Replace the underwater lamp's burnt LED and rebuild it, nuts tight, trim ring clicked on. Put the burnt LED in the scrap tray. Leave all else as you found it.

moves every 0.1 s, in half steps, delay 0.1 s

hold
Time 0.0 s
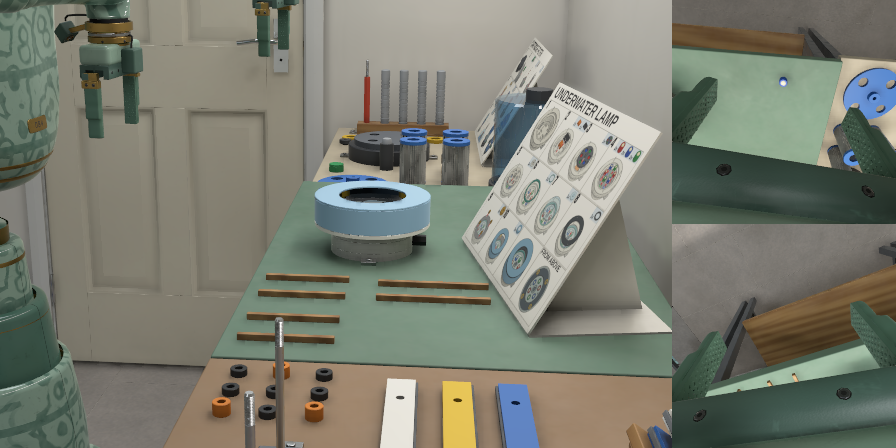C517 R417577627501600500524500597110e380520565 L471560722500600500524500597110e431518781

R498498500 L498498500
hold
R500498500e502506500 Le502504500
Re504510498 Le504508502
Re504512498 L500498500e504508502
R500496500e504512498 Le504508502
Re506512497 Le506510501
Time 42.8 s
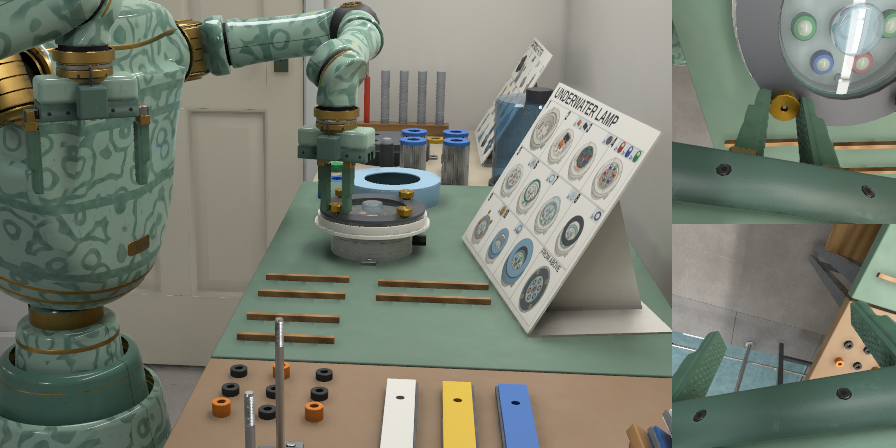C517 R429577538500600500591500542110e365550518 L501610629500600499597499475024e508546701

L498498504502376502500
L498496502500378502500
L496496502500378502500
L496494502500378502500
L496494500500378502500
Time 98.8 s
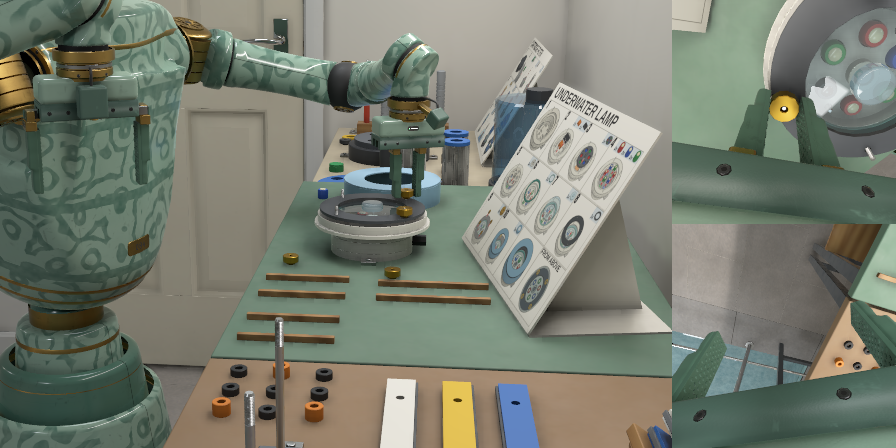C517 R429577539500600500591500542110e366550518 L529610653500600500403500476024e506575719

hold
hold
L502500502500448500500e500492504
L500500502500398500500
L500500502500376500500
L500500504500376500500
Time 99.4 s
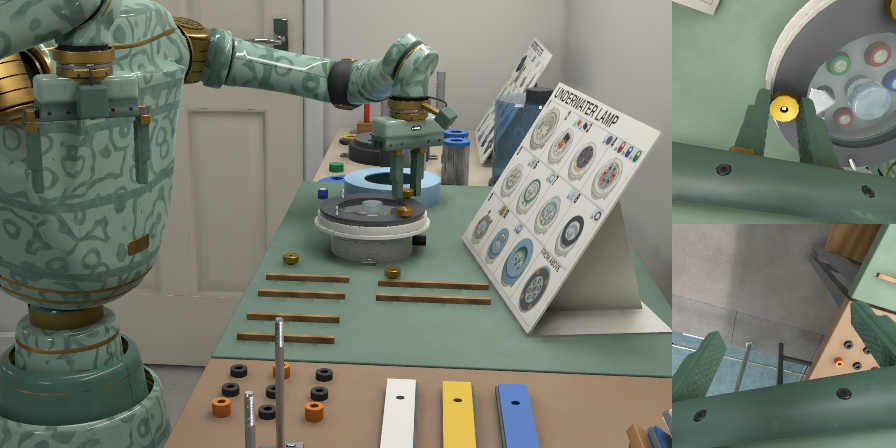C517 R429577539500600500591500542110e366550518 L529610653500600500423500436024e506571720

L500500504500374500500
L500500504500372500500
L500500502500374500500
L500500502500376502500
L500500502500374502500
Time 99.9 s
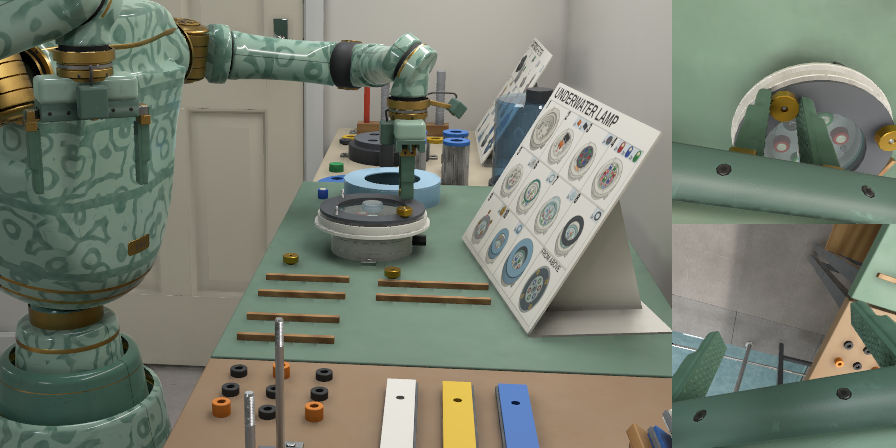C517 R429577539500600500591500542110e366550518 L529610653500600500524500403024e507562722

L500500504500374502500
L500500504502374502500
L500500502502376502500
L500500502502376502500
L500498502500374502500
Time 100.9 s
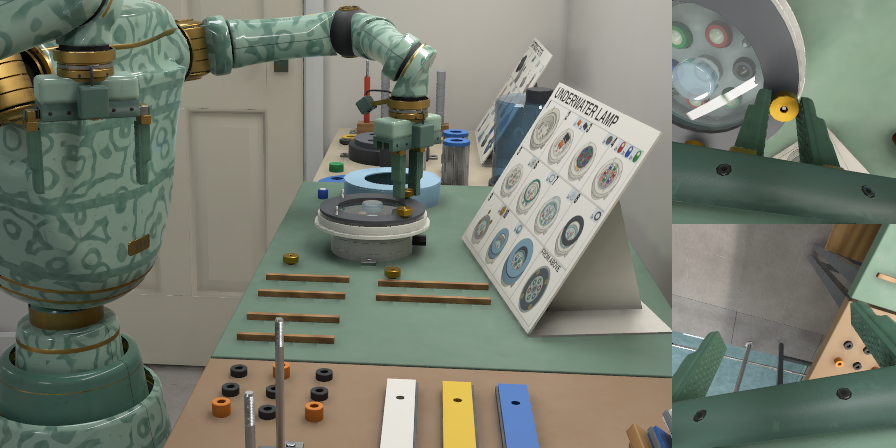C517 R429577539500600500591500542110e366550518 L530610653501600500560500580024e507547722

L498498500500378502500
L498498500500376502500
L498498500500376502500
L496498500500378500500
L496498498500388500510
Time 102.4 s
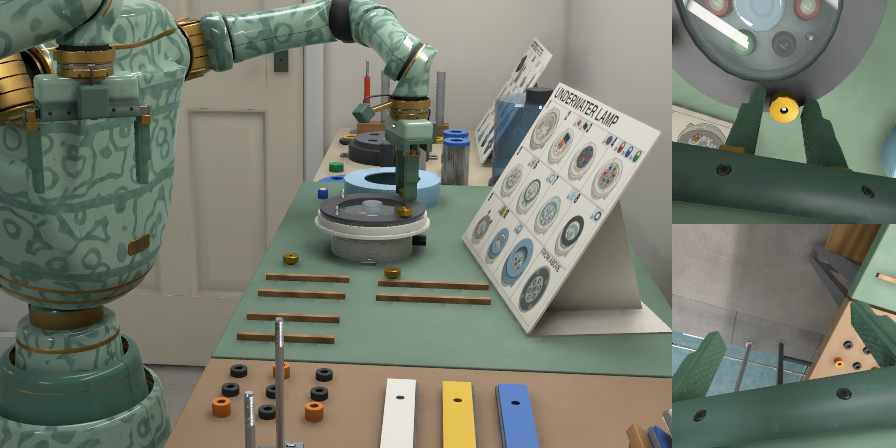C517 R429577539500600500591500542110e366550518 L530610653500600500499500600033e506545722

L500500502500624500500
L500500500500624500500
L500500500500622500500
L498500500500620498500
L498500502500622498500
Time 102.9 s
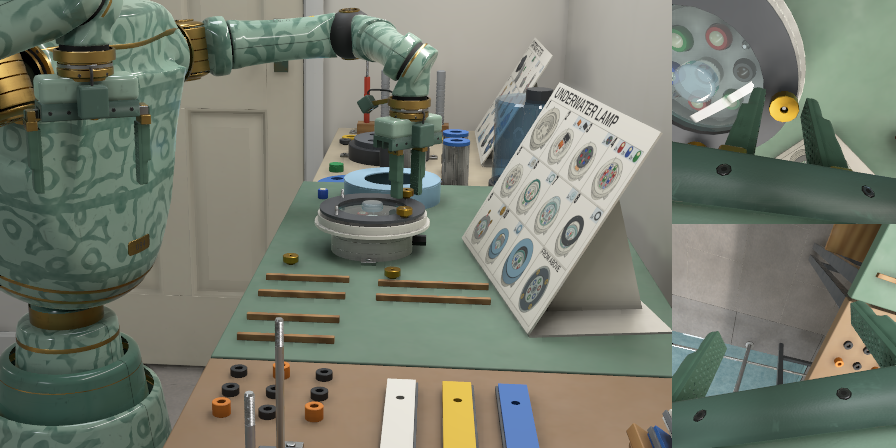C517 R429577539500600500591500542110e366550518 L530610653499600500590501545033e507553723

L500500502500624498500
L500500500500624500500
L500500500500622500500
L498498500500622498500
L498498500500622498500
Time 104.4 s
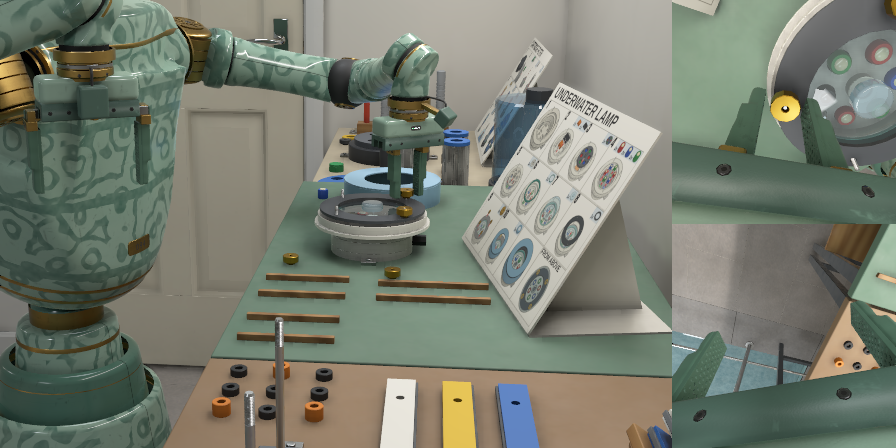C517 R429577539500600500591500542110e366550518 L530610653500600500403500477033e505576719

L500500500500574500500
L500498502
hold
L500498502500490500500
L500498502500450500500
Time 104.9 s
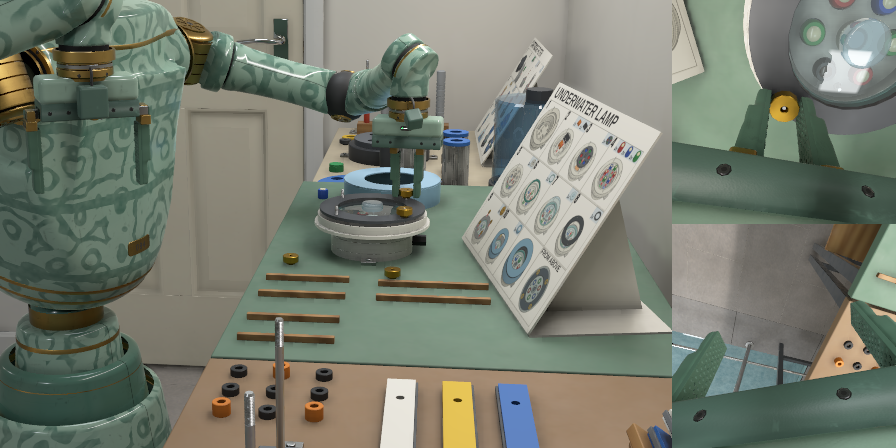C517 R429577539500600500591500542110e366550518 L529611653500600500402500520023e505578718

L500498502500404500500
L500498502500382500500e505470509
L500498502502378500500
L500498502500376502500
L500498502500374500500
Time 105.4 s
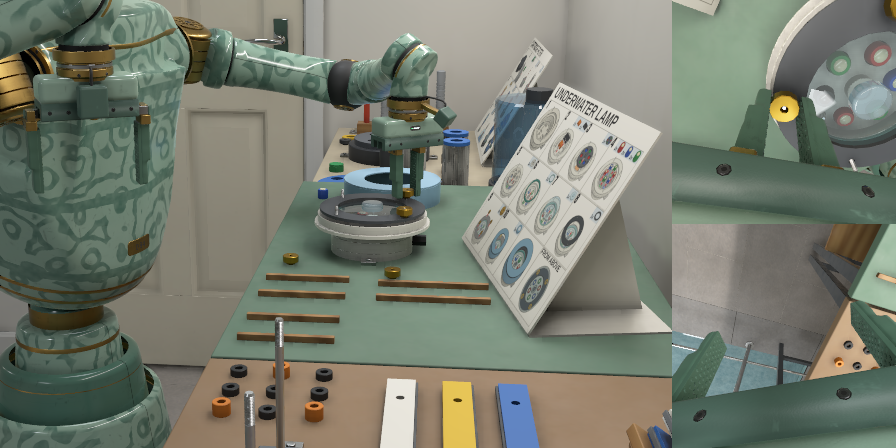C517 R429577539500600500591500542110e366550518 L529611653500600500423500436023e506571721

L500498502500374500500
L500498502500376502500
L500498502500376502500
L500498502500376500500
L500498502502374500500
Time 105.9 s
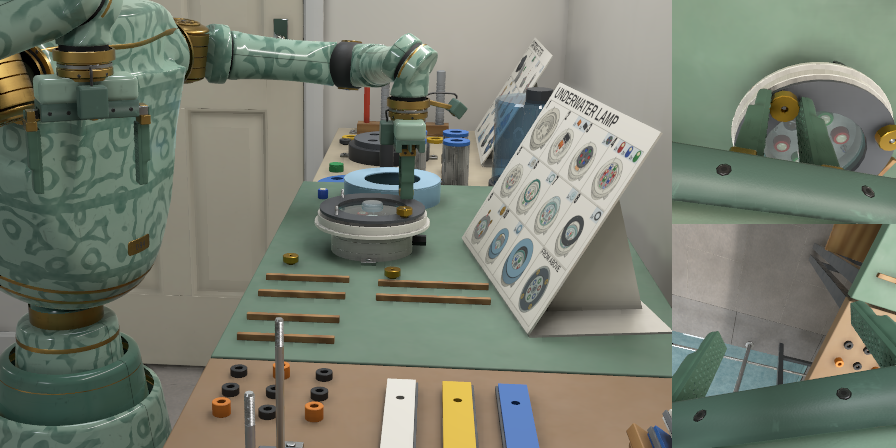C517 R429577539500600500591500542110e366550518 L529611653500600500525500403023e507562722

L500498502502376502500
L500498502500374500500
L500498502500376500500
L500498502500374502500
L498498502500376502500
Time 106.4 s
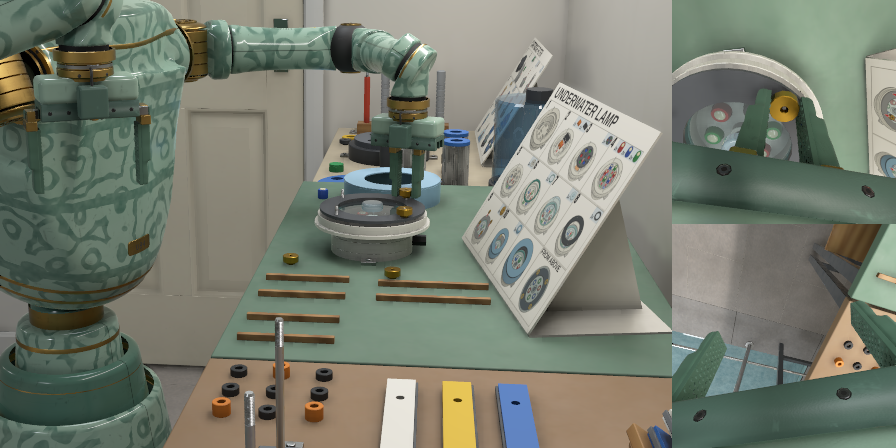C517 R429577539500600500591500542110e366550518 L530611653500600500598500480023e507555723

L498498502500376502500
L498498502500376502500
L498498502500376502500
L498498502500376502500
L498496500500376502500
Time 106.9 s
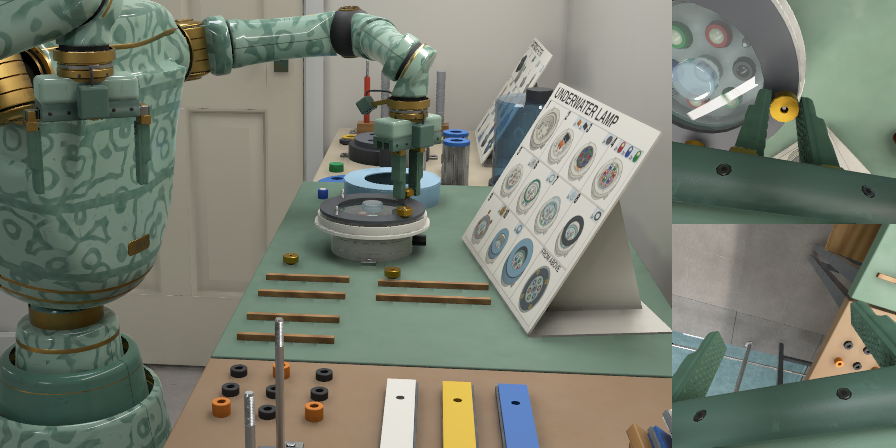C517 R429577539500600500591500542110e366550518 L530610653500600500560500580023e507547722

L498494500500378502500
L496494500500376502500
L496494500500376500500
L498494500500378500500
L498494498500386502500
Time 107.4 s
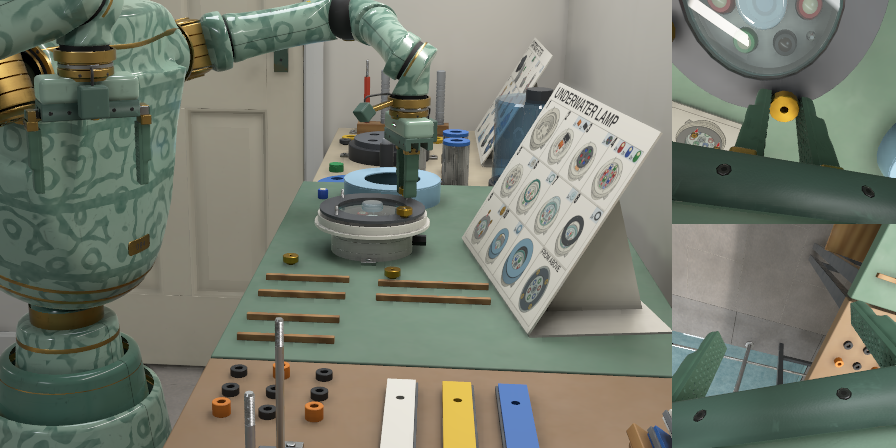C517 R429577539500600500591500542110e366550518 L530610653500600500464500593023e506540721

L498494498500428500500
L498496498500472500500
hold
hold
L498490498
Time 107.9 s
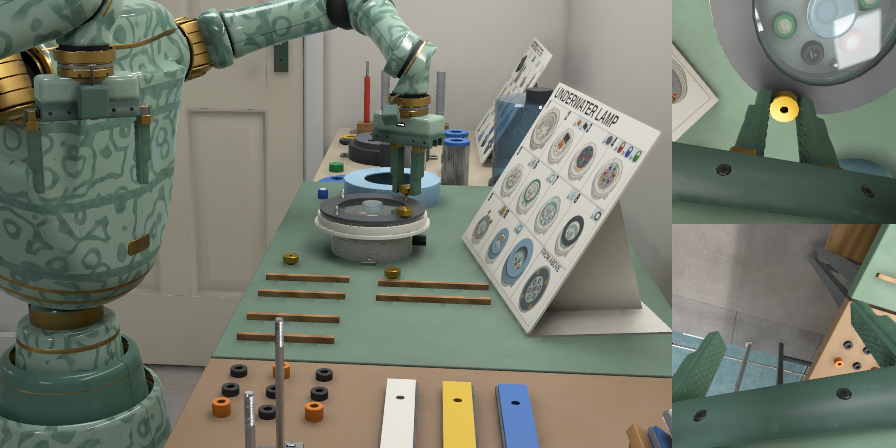C517 R429577539500600500591500542110e366550518 L530609653500600501420500560023e505536719

L496480500498506500500
L489472507498532500500
L480468518500564500500
L466476538500588500500
L452488556500604500500
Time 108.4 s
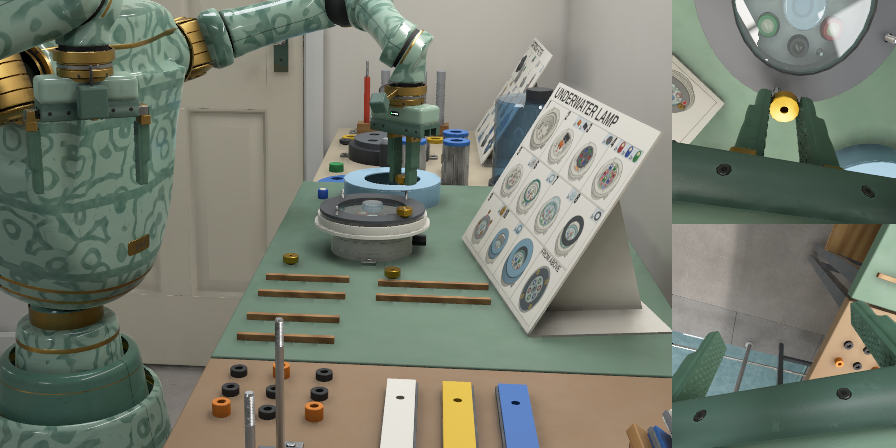C517 R429577539500600500591500542110e365550518 L527603656500600500443500582023e503536726

L443496565500610500500
L441500567502610500500
L444510561502610500500
L452522554502612500500
L466540540502610500500
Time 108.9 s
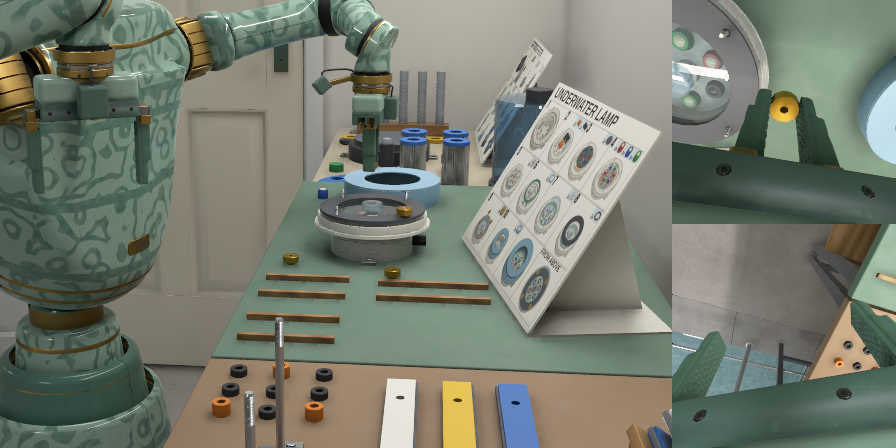C517 R429577539500600500591500542110e365550518 L514603670501600500529500596023e498542742

L479558525502610500500
L487572513500612500500
L493576509500608500500
L495570507500596500500
L498558502500576500500
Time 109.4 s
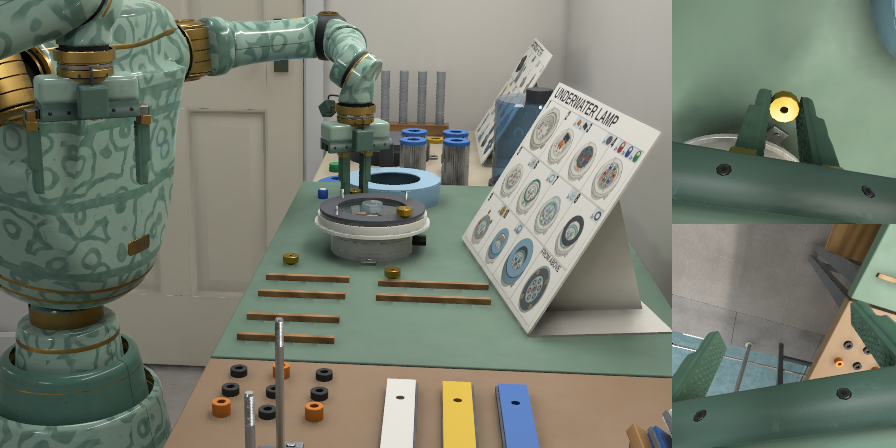C517 R429577539500600500591500542110e365550518 L508621677500600500598500518023e496557748

L500544502500544498500
L500530500500516498500
L498516500
L498504500
hold
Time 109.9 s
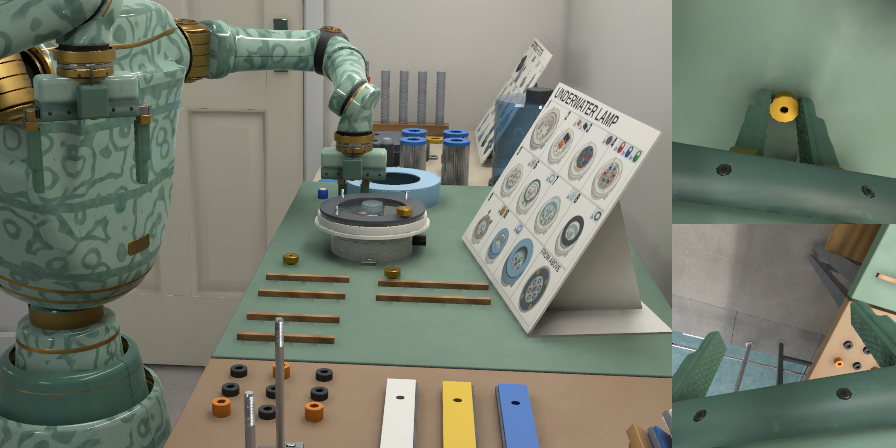C517 R429577539500600500591500542110e366550518 L508629677501600500600499491023e496561748

hold
L498504500500500502515
hold
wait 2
L500498500
L500484500
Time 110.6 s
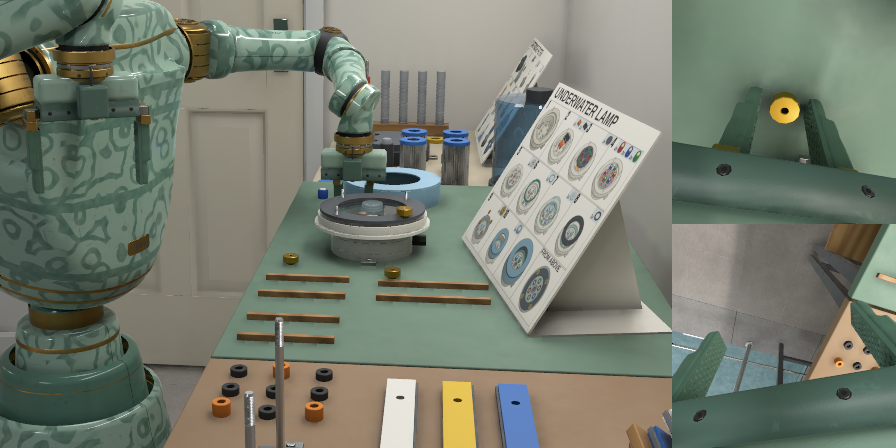C517 R429577539500600500591500542110e366550518 L508630677500600500600500490038e496561748

L500464500500506500500
L498442500500540500500
L500426498500576500500
L503418492500602500500
L504420483500614500500
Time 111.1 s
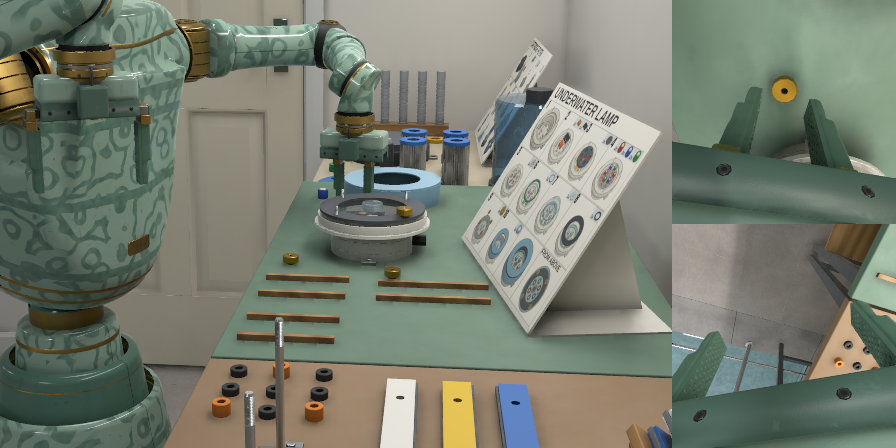C517 R429577539500600500591500542110e366550518 L508617677500600500589500455038e496556748

L509432471500618500500
L517446456500618500500
L527468433500618500500e537498431
L533488416500618500500
L536498405500618500500
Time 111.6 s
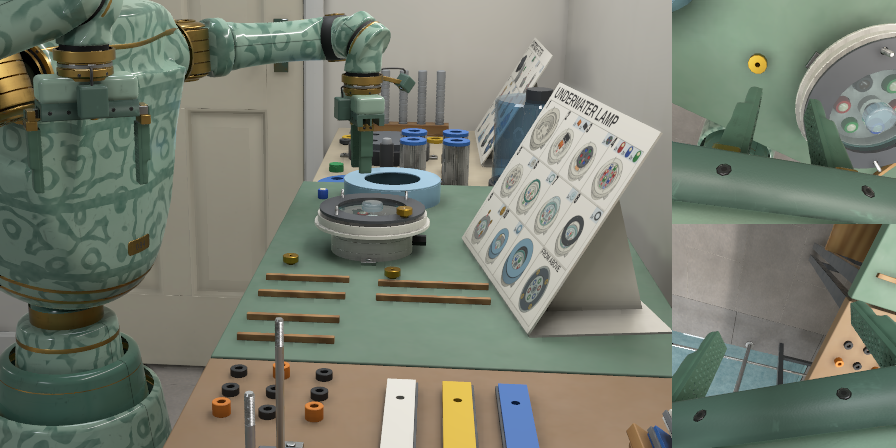C517 R429577539500600500591500542110e366550518 L513603665500600500502500400038e504555734

L536500405500618498500
L534502408498618498500
L534502408498616498500
L536504407498616498500
L534508412498614498500
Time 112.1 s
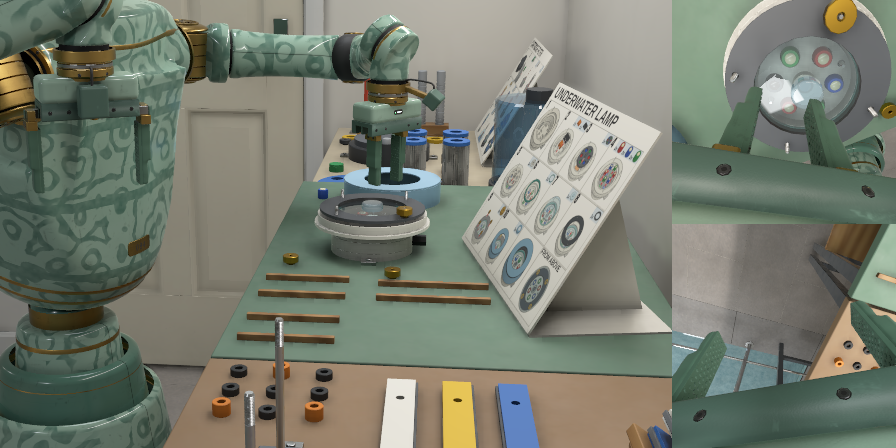C517 R429577539500600500591500542110e366550518 L522603640499600501413500451038e509563707

L525520433498606498500
L515532458498588498500
L508538481500552498500
L503536494
L500522500
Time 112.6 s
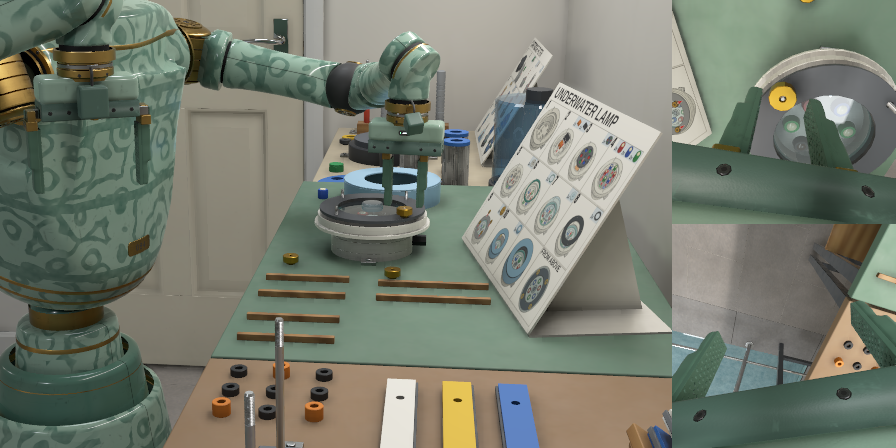C517 R429577539500600500591500542110e366550518 L527609627499600501403499522038e506574694

hold
hold
hold
L500500500500500500474
hold
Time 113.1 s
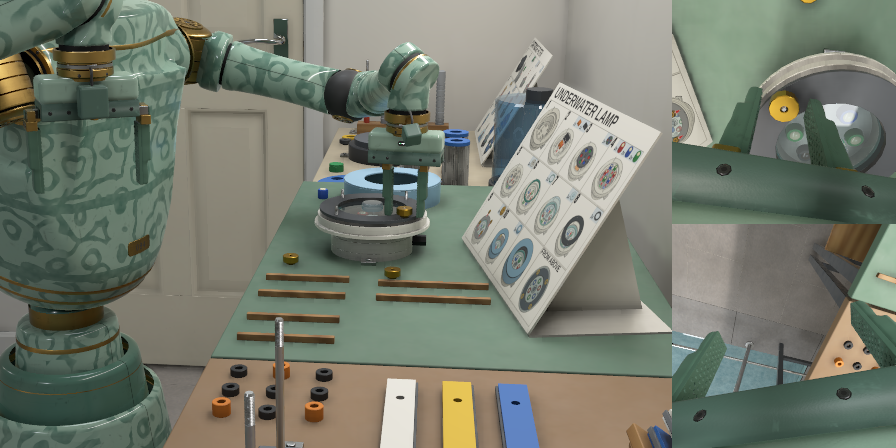C517 R429577539500600500591500542110e366550518 L527611627500600500402500522037e506575694

hold
hold
L500498500500472498500
L500498500500426500500
L500498500500390500500
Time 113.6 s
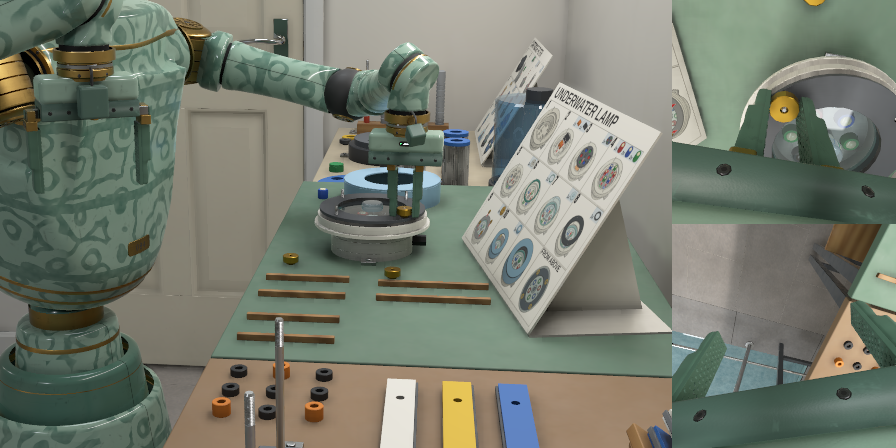C517 R429577539500600500591500542110e366550518 L527611627500600500400500498024e507573695

L500498500500378500500
L500498500500378500500e505474508
L500498500500378500500
L500498500500376500500
L500498500500376500500
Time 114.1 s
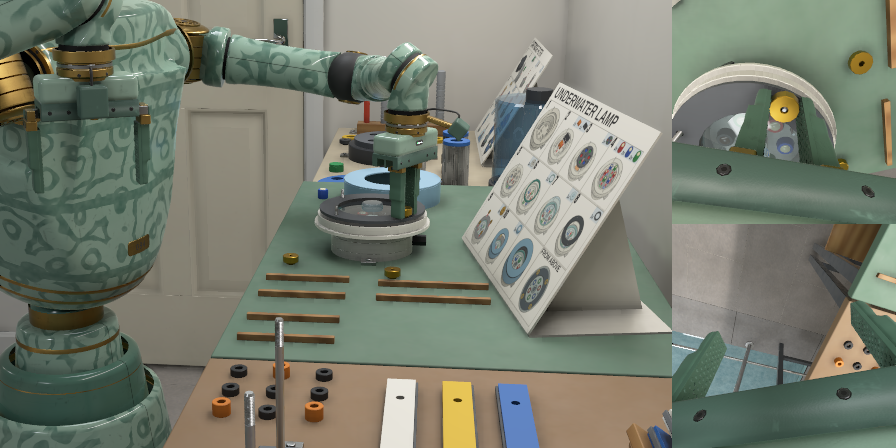C517 R429577539500600500591500542110e366550518 L527611627500600500458500409024e508565697

L500498500500378500500
L500498500500378500500
L500498500500378502500
L500498500500376502500
L500498502500376502500
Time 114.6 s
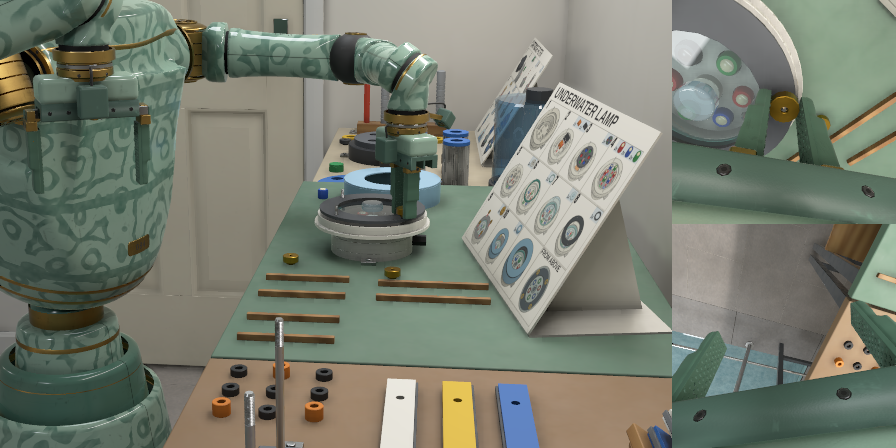C517 R429577539500600500591500542110e366550518 L527611626500600499564500423024e509557698

L500498502502378502500
L498498502502380502500
L498496500502378502500
L498496500502378502500
L498496500500378502500
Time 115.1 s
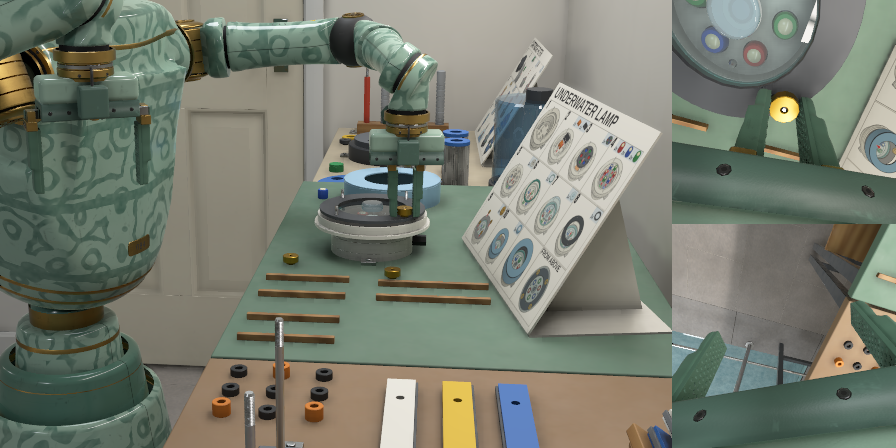C517 R429577539500600500591500542110e366550518 L527611627500600500597500524024e508549697

L496496500500378502500
L496496500500378502500
L496496500500376502500
L496496498500378502500
L496496498500378502500e488458487
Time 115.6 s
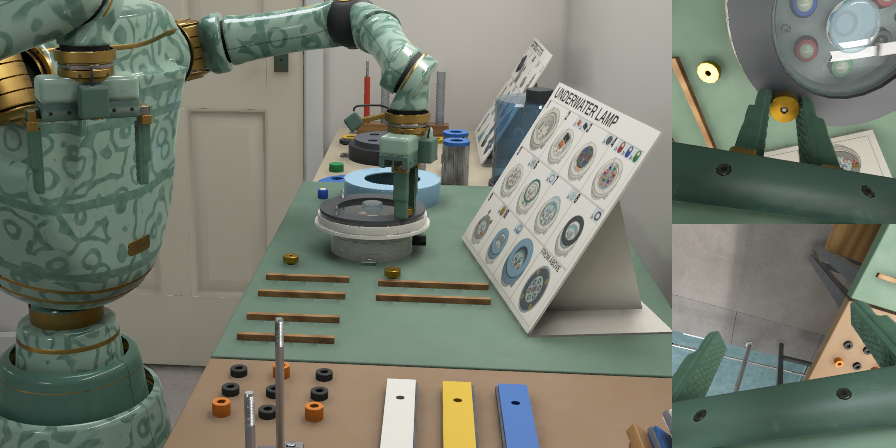C517 R429577539500600500591500542110e366550518 L527611627500600500521500598024e507540695

L496496498500378502500
L496496498500378500500e491472491
L496496498500378500500
L496496496500404502510
L496496496500452502500
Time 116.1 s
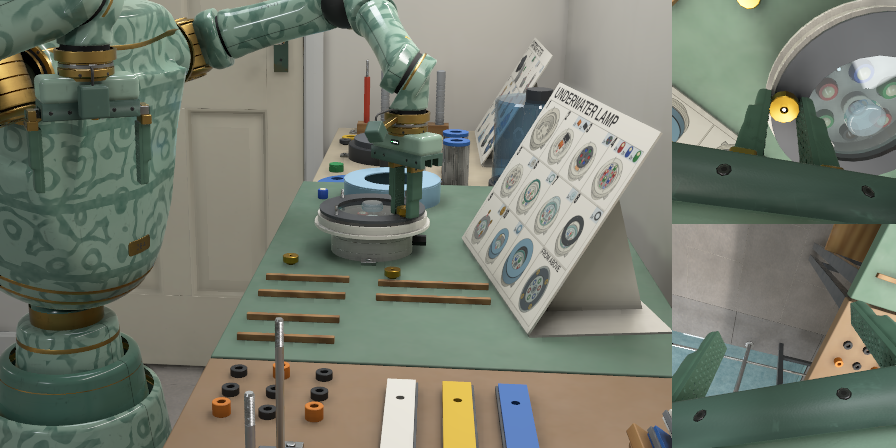C517 R429577539500600500591500542110e366550518 L527611627500600500425500566034e504532692

hold
L498500502
L498500502500528500500
L498500500500574498500
L500500500500610498500
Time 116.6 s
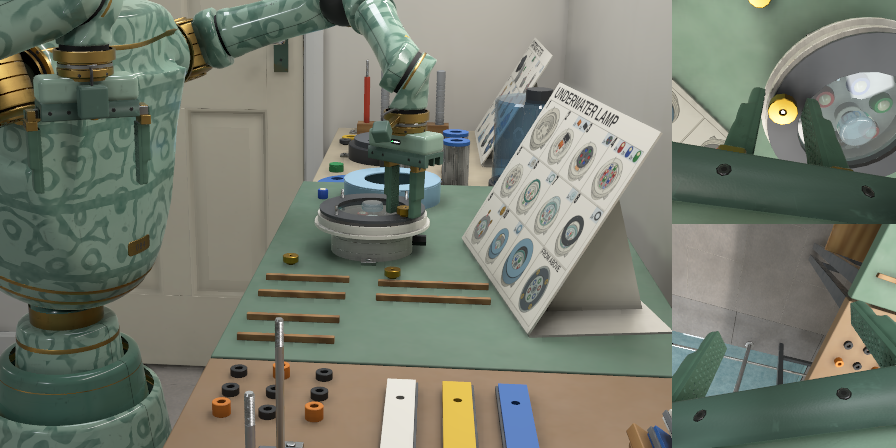C517 R429577539500600500591500542110e366550518 L527611627500600500439500579034e505534693

L500498502500622500500
L500498502500624500500
L500500502500622500500
L500500502500622500500
L500498502498622498500
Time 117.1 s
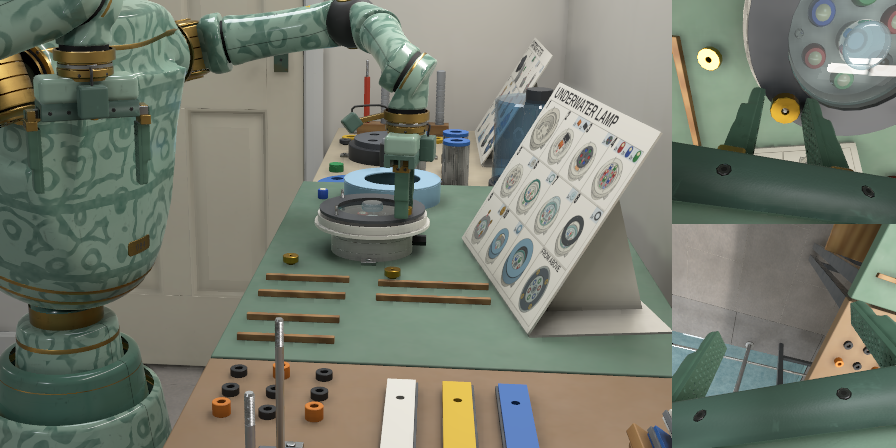C517 R429577539500600500591500542110e366550518 L527611627500600500544500590034e508544696

L500498500498622498500
L500500500500622498500
L500500500500622500500
L500500502500622500500
L498500502500622498500
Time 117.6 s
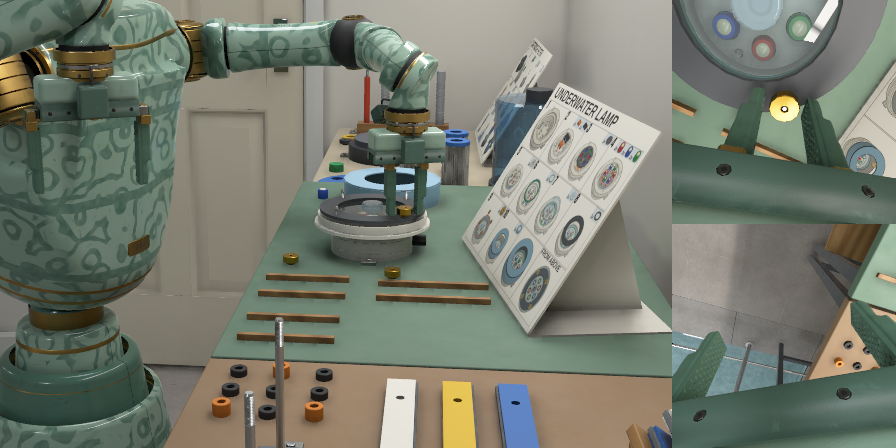C517 R429577539500600500591500542110e366550518 L527611627499600500600501499034e509553697

L498500500500622498500
L498498500500622498500
L498500500500622500500
L500500502500622500500
L500500500500622498500
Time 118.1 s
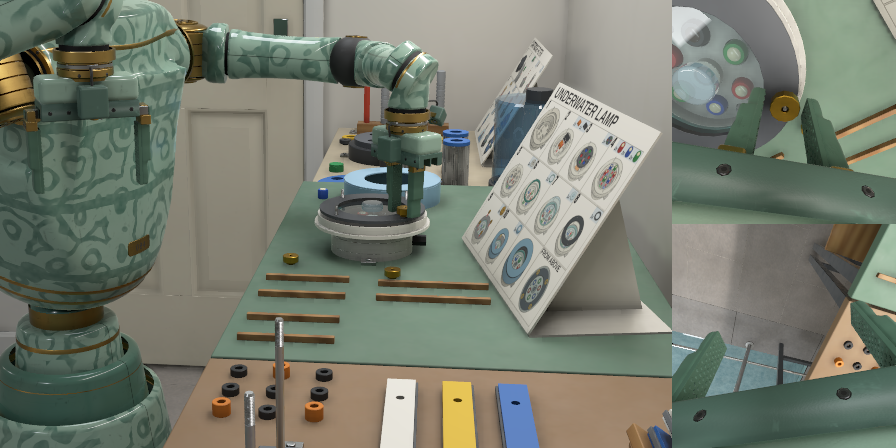C517 R429577539500600500591500542110e366550518 L527611627499600500543500410034e509562697

L500498500500622498500
L498498500500622500500
L500500502500622500500
L500500502500624500500
L500500500500622498500
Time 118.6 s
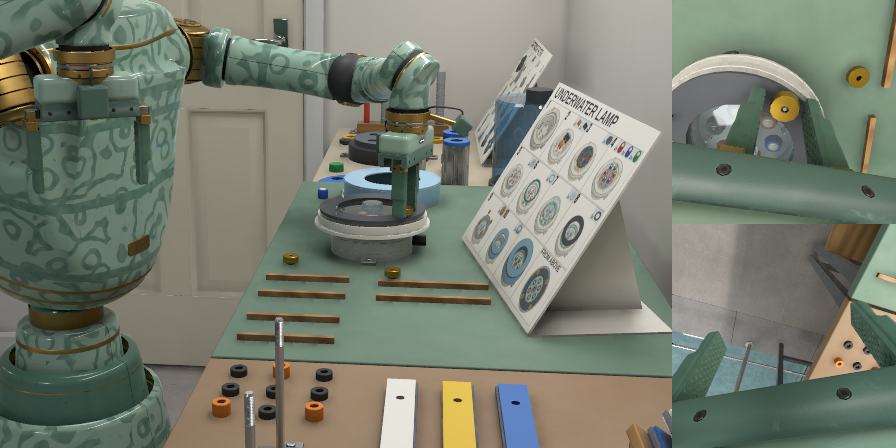C517 R429577539500600500591500542110e366550518 L527611627500600500437500422034e508569695

L498500500498622498500
L498500500498594500478
L500498502500548500500
L500498500
hold
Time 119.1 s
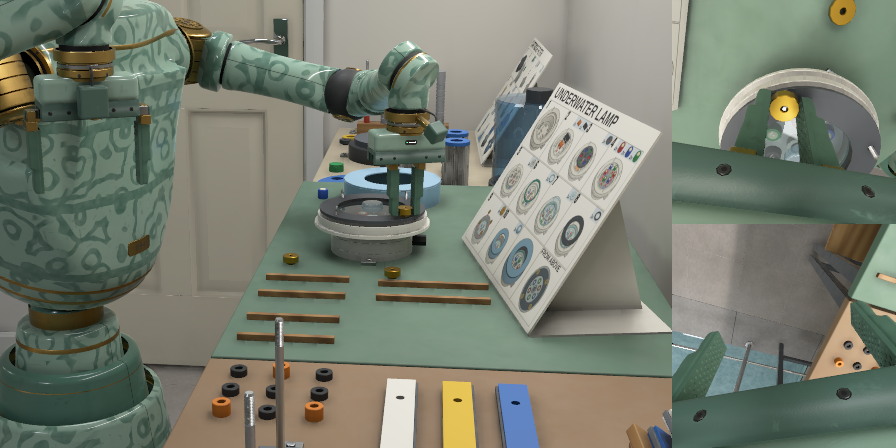C517 R429577539500600500591500542110e366550518 L527611627500600500402500478024e506574694

L500498500500472500500
L500498500500424500500
L500498500500390500500
L500498500500380500500
L500498500502378500500
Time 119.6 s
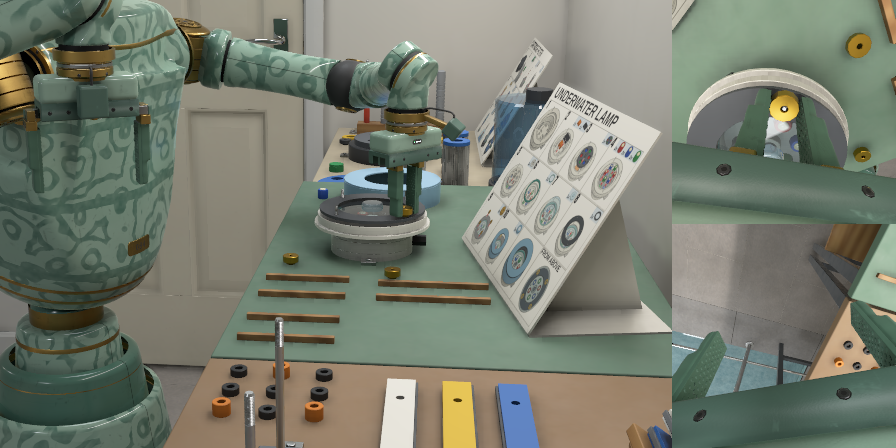C517 R429577539500600500591500542110e366550518 L527611627500600500439500421024e508569696

L500498500500378502500
L500498500500378500500
L500498500500378500500
L500498500500376500500
L500498502500378502500
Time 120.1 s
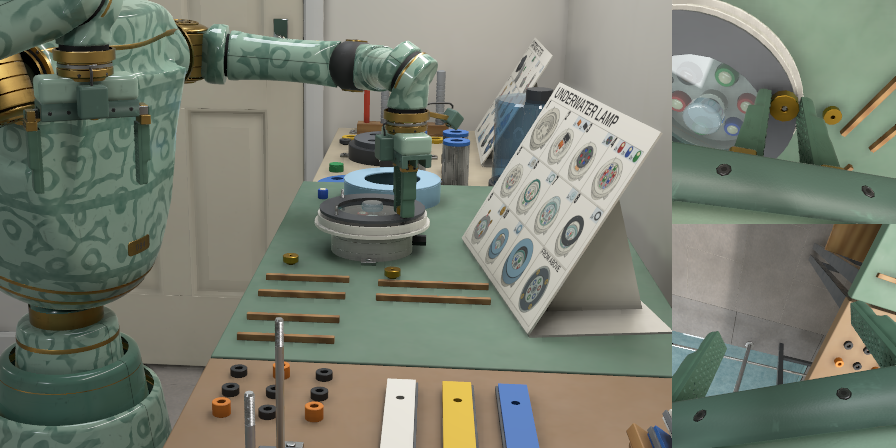C517 R429577539500600500591500542110e366550518 L527611627500600500544500410024e509560697

L500496502500376502500
L500496502502378502500
L498496500502378502500
L498496500502378502500
L498496500500378502500
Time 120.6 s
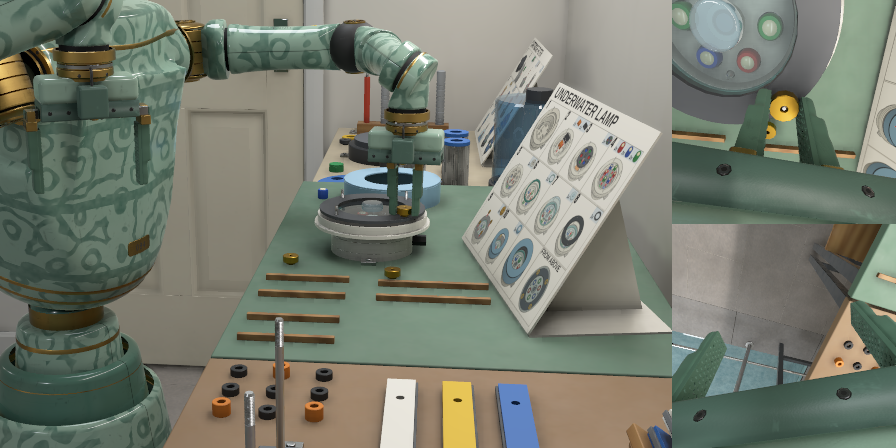C517 R429577539500600500591500542110e366550518 L527611627500600500600500502024e509552697

L498496500500378502500
L498496500500378502500
L496496500500378502500
L496496500500378502500
L496496500500378502500
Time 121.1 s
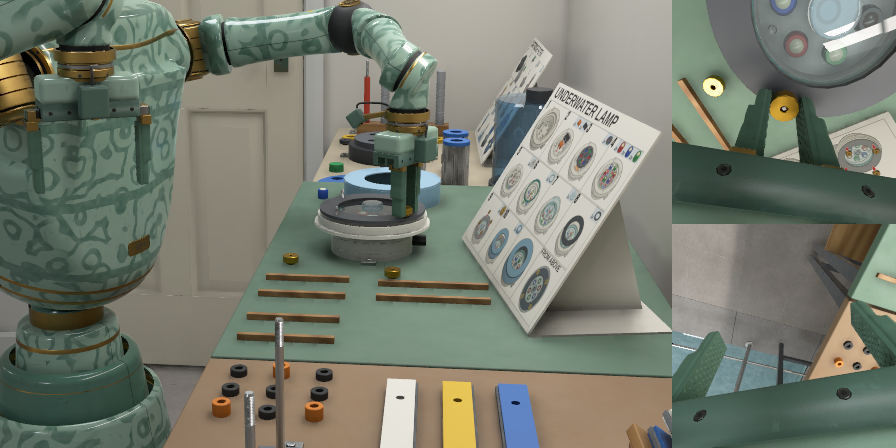C517 R429577539500600500591500542110e366550518 L527611627500600500542500591024e508543696

L496496498500378502500
L496496498500378502500
L496496498500378502500
L494496499500376502500
L496496496500404502500
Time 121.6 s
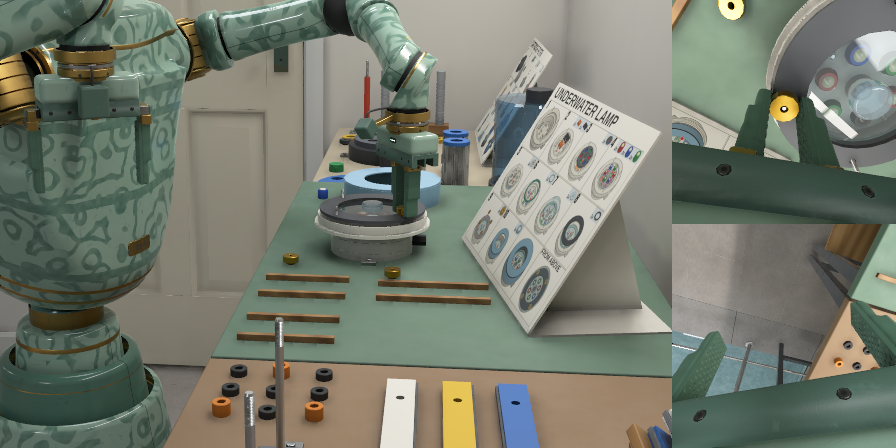C517 R429577539500600500591500542110e366550518 L528611627500600500436500577024e505535693

L496496496500452502500
hold
hold
L496496496500502500510
hold
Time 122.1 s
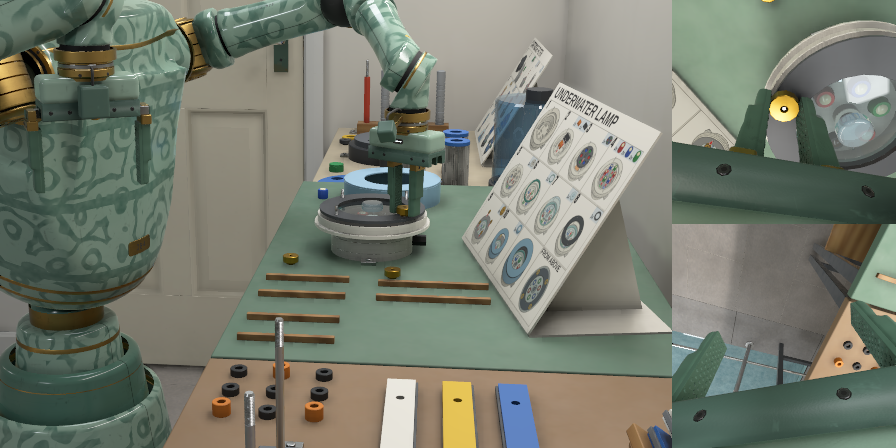C517 R429577539500600500591500542110e366550518 L527611627500600500421500561034e504533693

hold
hold
L500500502500510500500
L498500502500550500500
L498500500500594500500
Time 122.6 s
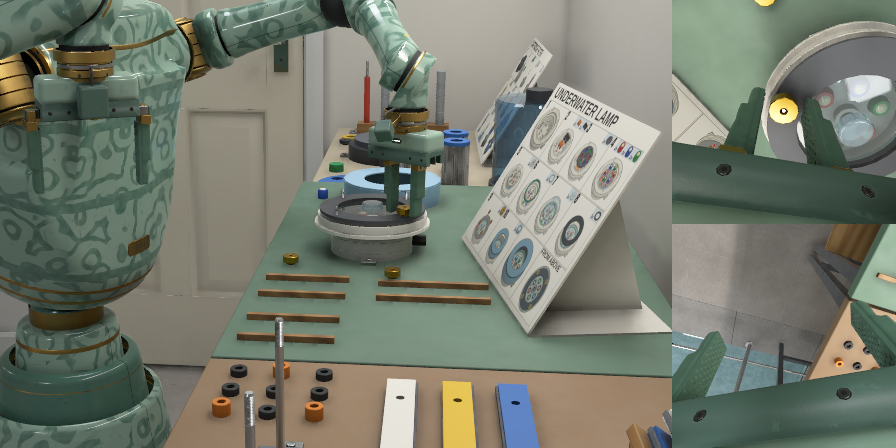C517 R429577539500600500591500542110e366550518 L527610627500600500431500573034e505534693

L500500502500618500500e509528511
L502500502500622500500
L500498502500622500500
L498500502500624500500
L500500502498622498500
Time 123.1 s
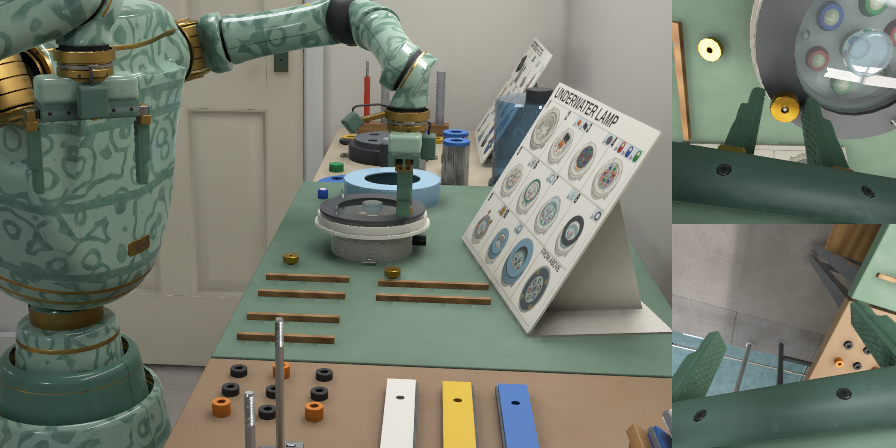C517 R429577539500600500591500542110e366550518 L527610627500600500534500594034e507543696

L500500500498622498500
L498500500500622500500
L500500502502622500500
L500500502500622498500
L500500502500622498500
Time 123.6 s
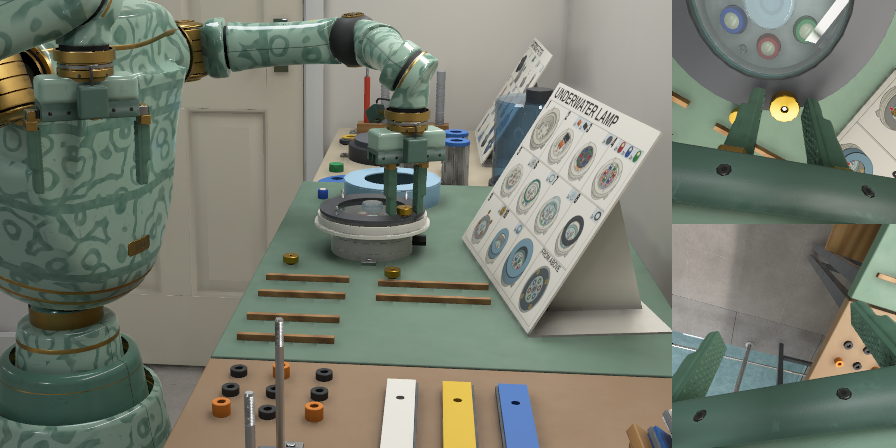C517 R429577539500600500591500542110e366550518 L527611627500600500600500510034e509552697

L498500502500622500500
L500500500500622500500
L500500500500622500500
L498500500500622498500
L498500500500622498500
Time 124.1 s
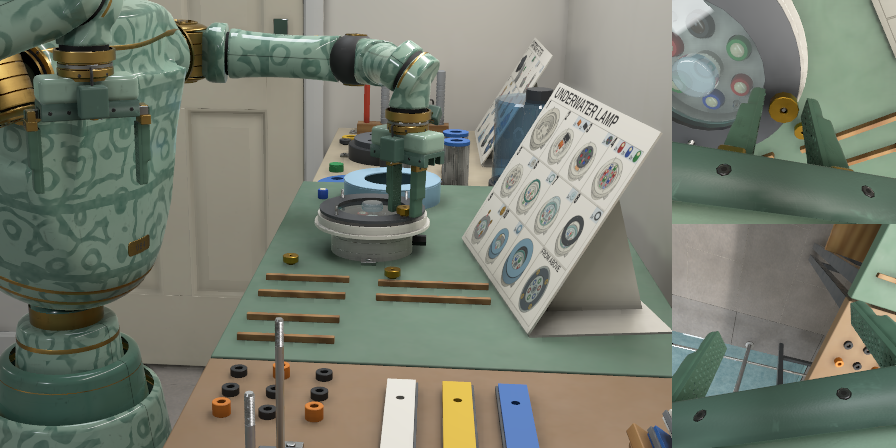C517 R429577539500600500591500542110e366550518 L527611627500600500552500415034e509561697

L500500502500622500500
L500500502500622500500
L500500502498622500500
L500500500498622500500
L500500500500622498500
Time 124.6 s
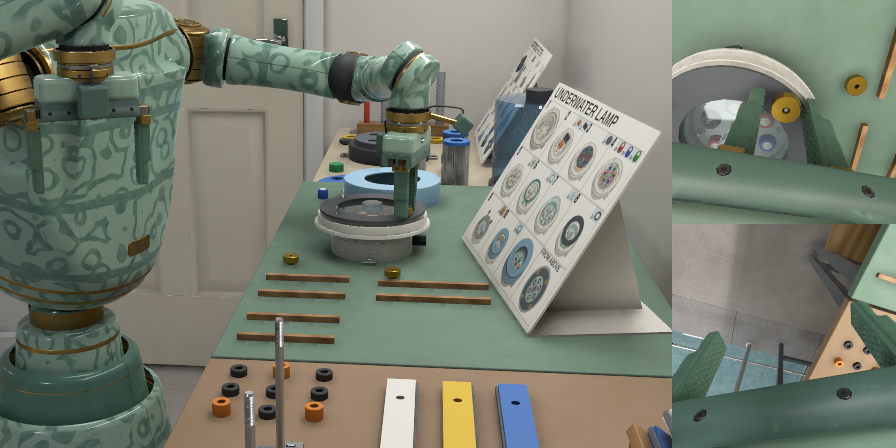C517 R429577539500600500591500542110e366550518 L527611627499600500446500416034e508569696

L498500500500622498500
L498500502500616500478
L500500502500572500500
L502500502500526498500
hold
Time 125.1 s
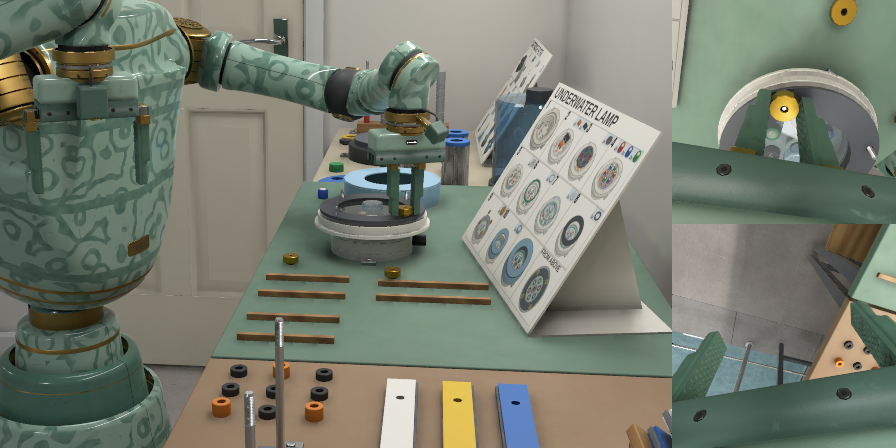C517 R429577539500600500591500542110e366550518 L527611627500600500403500478024e506574694

L502500502500492500500
L502500502500450500500
L502498502500402500500
L502498502500378500500
L502498502502374500500
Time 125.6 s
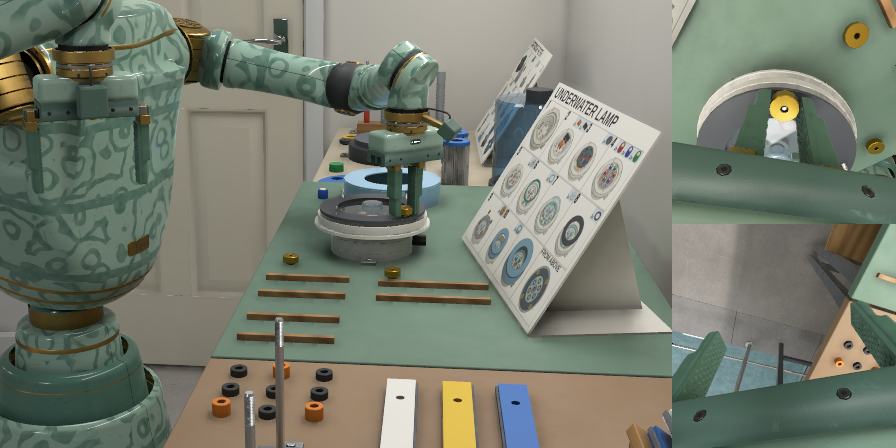C517 R429577539500600500591500542110e366550518 L527611627500600500429500429024e507570696

L502498502502374502500
L502498502500374500500
L502498504500374500500
L502498504502374500500
L502498504502374500500
